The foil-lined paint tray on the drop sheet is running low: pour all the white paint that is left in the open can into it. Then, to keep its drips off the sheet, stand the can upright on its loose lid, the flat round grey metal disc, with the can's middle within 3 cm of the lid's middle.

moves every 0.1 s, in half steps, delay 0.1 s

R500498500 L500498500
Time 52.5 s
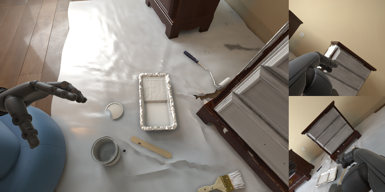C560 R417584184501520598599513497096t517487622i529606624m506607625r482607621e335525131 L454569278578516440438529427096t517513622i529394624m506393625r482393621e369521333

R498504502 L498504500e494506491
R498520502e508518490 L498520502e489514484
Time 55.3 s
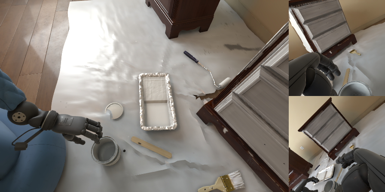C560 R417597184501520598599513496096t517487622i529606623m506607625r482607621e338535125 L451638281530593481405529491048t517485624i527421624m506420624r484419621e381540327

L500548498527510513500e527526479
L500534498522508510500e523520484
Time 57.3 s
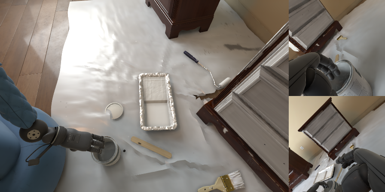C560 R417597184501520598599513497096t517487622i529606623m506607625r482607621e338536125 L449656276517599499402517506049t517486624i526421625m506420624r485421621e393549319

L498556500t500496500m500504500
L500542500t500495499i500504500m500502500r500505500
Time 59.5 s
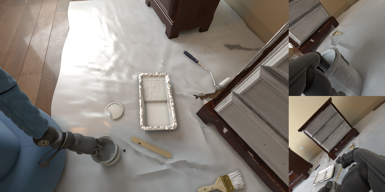C560 R417597184501520598599513497096t517487622i529606623m506607625r482607621e338535125 L449670276516599499402516507011t517475623i524448625m506447625r487445621e403556306

Lt503473492i499514494m500505497r500503499
Lt504470488i499516492m500507496r500504498
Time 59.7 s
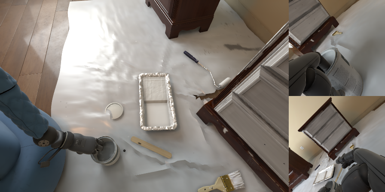C560 R417597184501520598599513497096t517487622i529606624m506607625r482607621e338535125 L449670276516599499402516507003t517469622i524451623m506448623r487446621e403556306

Lt503473489i499517492r500505498
Lt503473489i498520491m500505498
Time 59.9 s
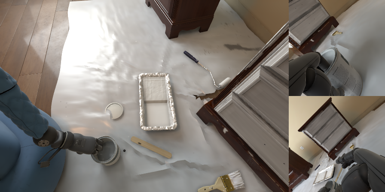C560 R417597184501520598599513497096t517487622i529606623m506607625r482607621e338535125 L449670276516599499402516507000t517466622i524451624m506451622r487446621e403556306

hold
hold
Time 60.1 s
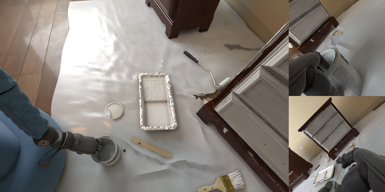C560 R417597184501520598599513497096t517487622i529606623m506607625r482607621e338535125 L449670276516599499402516507000t517466622i524451624m506451622r487446621e403556306

hold
hold
L498486500
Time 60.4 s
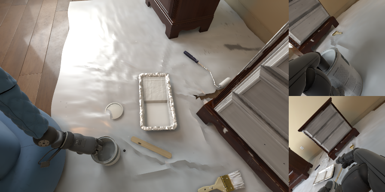C560 R417597184501520598599513497096t517487622i529606623m506607625r482607621e338535125 L449670276516599499402516507000t517467622i524452624m506452622r487446621e403556306

L500472500
L504452501500498498500
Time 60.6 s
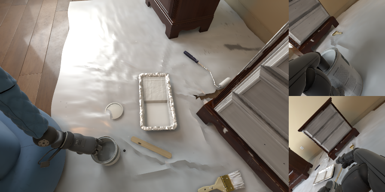C560 R417597184501520598599513497096t517487622i529606623m506607625r482607621e338536125 L448669276516599499401516507000t517467622i524452624m506452622r487446621e402556307

L511434504498496498500
L520428509493486497500e469476544
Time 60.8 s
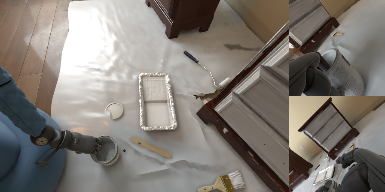C560 R417597184501520598599513497096t517487622i529606623m506607625r482607621e338536125 L449665276516599499401516506000t517467623i524452624m506452622r487446621e399554311

L535432512489474494500e484482533
L550444515487468494500e493492516
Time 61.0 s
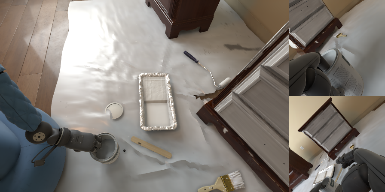C560 R417597184501520598599513496096t517487622i529606623m506607625r482607621e338535125 L451657277516599498401516501000t517467623i524452624m506452622r487446621e394551317

L561458521487466496500
L578468526485466495500
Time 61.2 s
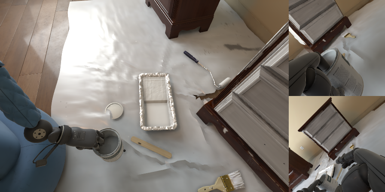C560 R417597184501520598599513497096t517487622i529606624m506607625r482607621e338535125 L456652279518598495402517489000t517467623i524452624m506452622r487446621e393549319

L591478530485468495500
L597484531489470494500
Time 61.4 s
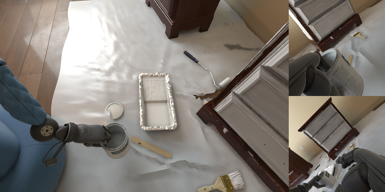C560 R417597184501520598599513497096t517487622i529606623m506607625r482607621e338535125 L464648282520598492405517475000t517467623i524452624m506452622r487446621e394550319

L596490533489472496500
L598494533489474496500
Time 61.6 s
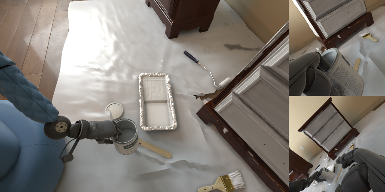C560 R417597184501520598599513497096t517487622i529606623m506607625r482607621e338535125 L475647285522597490409517463000t517467623i524452624m506452622r487446621e399551318

L599496533491476498500
L597496531491478498500
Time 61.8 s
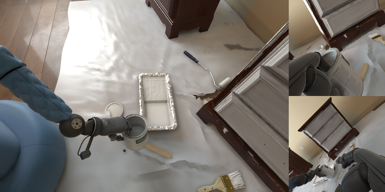C560 R417597184501520598599513497096t517487622i529606623m506607625r482607621e338535125 L486647289524596488413516454000t517467623i524452624m506452622r487446621e405553316

L598496533491480496500
L593496532493480495500
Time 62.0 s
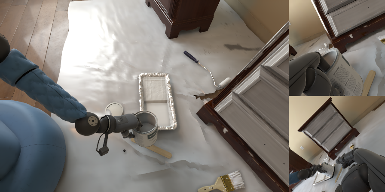C560 R417597184501520598599513497096t517487622i529606623m506607625r482607621e338535125 L497647292526596486417515446000t517467623i524452624m506452622r487446621e412554314

L589496531493480497500
L578496526493482497500
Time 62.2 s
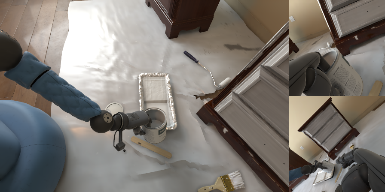C560 R417597184501520598599513496096t517487622i529606624m506607625r482607621e338535125 L508648295528595485422514439000t517467623i524452624m506452622r487447621e420555311

L563496521496486499500
L548496516498490498500
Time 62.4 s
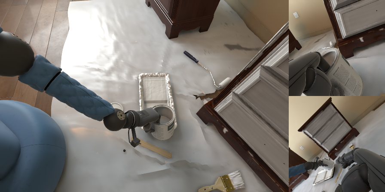C560 R417597184501520598599513496096t517487622i529606623m506607625r482607621e338535125 L517648298530594484426512434000t517467623i524452624m506452622r487447621e428555308

L537494514498492498500
L518494507
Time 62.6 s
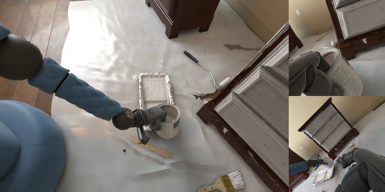C560 R417597184501520598599513496096t517487622i529606623m506607625r482607621e338535125 L522648300530594484429511430000t517467623i524452624m506452622r487447621e433555306

Lm500503499r500505498
hold
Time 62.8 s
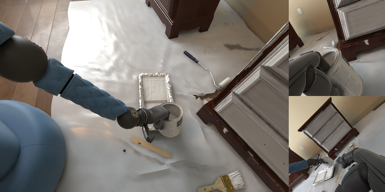C560 R417597184501520598599513496096t517487622i529606623m506607625r482607621e338535125 L525648301531594484430511429000t517467623i524452624m506452622r487447621e436554304

hold
hold
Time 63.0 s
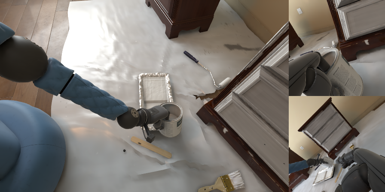C560 R417597184501520598599513497096t517487622i529606623m506607625r482607621e338535125 L525648301531594484430511429000t517467623i524452624m506452623r487447621e436554304

L500494500502500498500
hold
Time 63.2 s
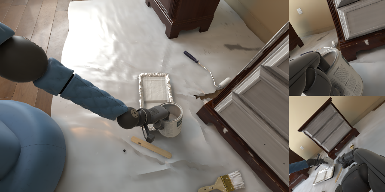C560 R417597184501520598599513496096t517487622i529606623m506607625r482607621e338535125 L525648301531594484430511429000t517467623i524452624m506452623r487447621e436554304

hold
hold
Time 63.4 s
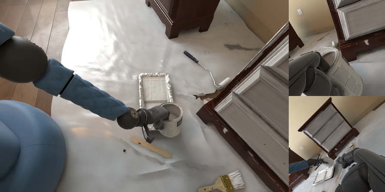C560 R417597184501520598599513496096t517487622i529606623m506607625r482607621e338535125 L525648301531594485430512429000t517467623i524452624m506452623r487447621e436554304

hold
hold
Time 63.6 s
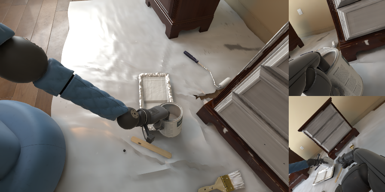C560 R417597184501520598599513497096t517487622i529606623m506607625r482607621e338535125 L525648301531594485430512429000t517467623i524452624m506452623r487447621e436554304

hold
L500492502496494499500
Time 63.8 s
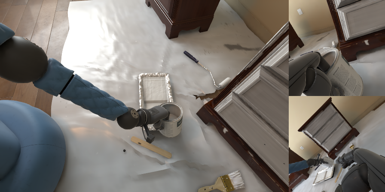C560 R417597184501520598599513497096t517487622i529606623m506607625r482607621e338535125 L525648301531594485430512429000t517467623i524452624m506452623r487447621e436554304

L503490504491488496500i498520489
L505488503487484494500
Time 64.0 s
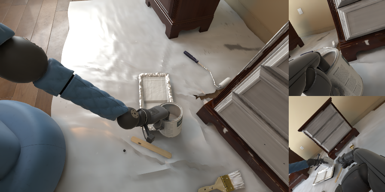C560 R417597184501520598599513497096t517487622i529606623m506607625r482607621e338535125 L525648301532594484432510428000t517467623i524452624m506452623r487447621e436554304

L505486505482480493500
L508484509478476492500
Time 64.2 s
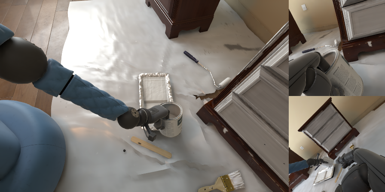C560 R417597184501520598599513497096t517487622i529606624m506607625r482607621e338535125 L526648301534592481436508423000t517467622i524451624m506452623r487447621e436554304

L510486508478472492500
L512488508478472492500
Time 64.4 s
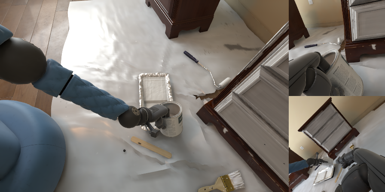C560 R417597184501520598599513497096t517487622i529606623m506607625r482607621e338535125 L527646302539589477444503417000t517467622i524451624m506452623r487447621e435555304

L512488508478474490500
L512488510476474490500
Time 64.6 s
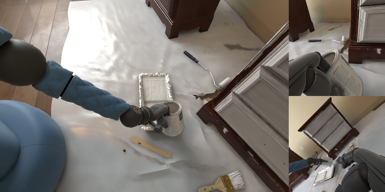C560 R417597184501520598599513497096t517487622i529606623m506607625r482607621e338535125 L528646303544586474453497412000t517467622i524451624m506452623r487447621e436555302

L512488510476474490500
L512488512477474488500
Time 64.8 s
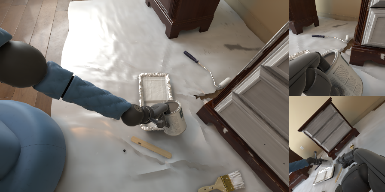C560 R417597184501520598599513497096t517487622i529606623m506607625r482607621e338535125 L530645304549582470462490408000t517467622i524451624m506452623r487448621e437555301

L512490512477474488500
L510490512477474488500
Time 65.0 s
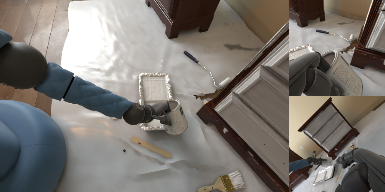C560 R417597184501520598599513497096t517487622i529606623m506607625r482607621e338535125 L532644305556577468470483406000t517467622i524451624m506452623r487448621e437555300

L508490513477474488500
L508488513477476486500
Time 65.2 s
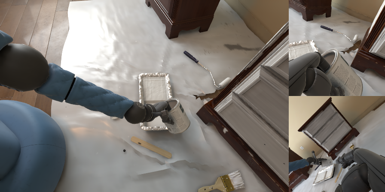C560 R417597184501520598599513497096t517487622i529606623m506607625r482607621e338535125 L533644306562571468479475405000t517466622i524451624m506452623r487448620e438555299

L507486515479480487500
L505488515482482489500
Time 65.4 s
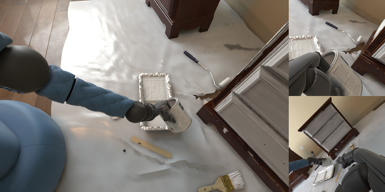C560 R417597184501520598599513497096t517487622i529606623m506607625r482607621e338535125 L535643307569565468486468406000t517466622i524450624m506452623r487448620e439555298

L505488515484482489500
L502488512486484488500i498523489m500503498
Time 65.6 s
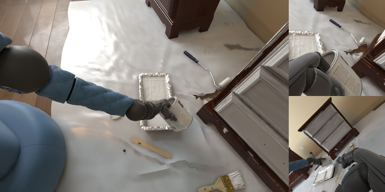C560 R417597184501520598599513497096t517487622i529606623m506607625r482607621e338535125 L535642309573560468491461408000t517466622i524450625m506452623r487448620e439555298

L500488510488488488500
L500488510488488490500
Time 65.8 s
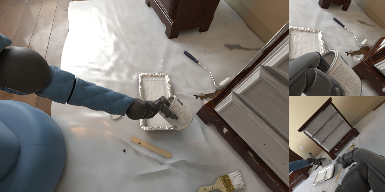C560 R417597184501520598599513497096t517487622i529606623m506607625r482607621e338535125 L536641311578555469495456410000t517466622i524450625m506452623r487448620e439555297

L500486510488488490500
L500486510488490490500
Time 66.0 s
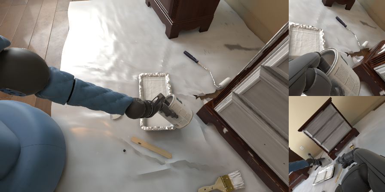C560 R417597184501520598599513497096t517487622i529606623m506607625r482607621e338535125 L536641312581551470498452412000t517467623i524451625m506453622r487449620e439555297

L498488511488490490500
L498486511488490488500
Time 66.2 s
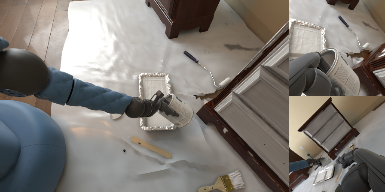C560 R417597184501520598599513497096t517487622i529606624m506607625r482607621e338535125 L536640313584546471499448415000t517467623i524451625m506453622r487449620e439555296

L498486511488490488500
L498486511488490488500m500502499r500502500
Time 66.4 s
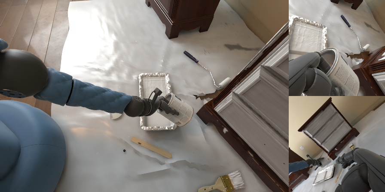C560 R417597184501520598599513497096t517487622i529606623m506607625r482607621e338535125 L536639314587541472500444417000t517467623i524451625m506453622r487449620e438555296

L496486511488490488500
L496484511488490488500
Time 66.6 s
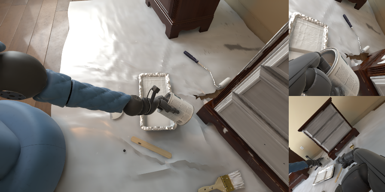C560 R417597184501520598599513497096t517487622i529606623m506607625r482607621e338535125 L537638315590536474501440420000t517467623i524451625m506453622r487449620e438555295

L494482509486490488500
L496482509485490486500r500504499e499504474
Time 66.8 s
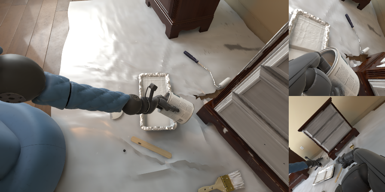C560 R417597184501520598599513497096t517487622i529606623m506607625r482607621e338535125 L536637316592531476501436423000t517467623i524451625m506452622r487448621e438556293

L492484512487492486500e506502464
L492484510487492486500e505500471
